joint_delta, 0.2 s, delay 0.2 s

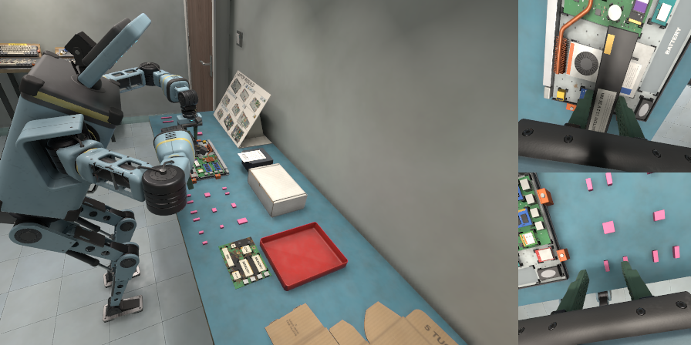R joints 125 56 -96 138 80 -84 82, 392 -206 76, 17 2 -99, 1 -100 -1, 51. L joints 126 37 -99 109 92 -84 -16, 482 152 69, 0 1 -100, -100 -5 0, 35. Torso joints 357. Base. Camera 254 -1025 713, 39 72 -58, 90 -42 9

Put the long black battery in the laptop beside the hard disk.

R501499501500501499502500 L496389494576488518668490 B500500500
